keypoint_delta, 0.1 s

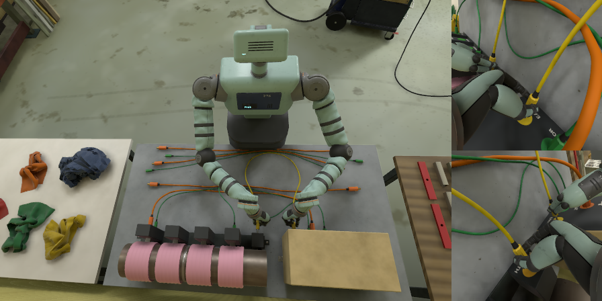R 38 1153 203, -28 91 -31, 96 26 -11, 6, tips 15 25 104, 14 50 105, 6 38 54. L 192 1153 196, 31 83 -46, 93 -37 -6, 4, tips 13 -28 104, 13 -52 105, 5 -37 55. Base. Camera 2059, -8 89 45, 100 9 0

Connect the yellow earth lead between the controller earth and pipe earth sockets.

R499500497506500499495497500t499507498i500495499m500500500 L500500497496502500505498499t500493498i500505498m500500500 B500500500
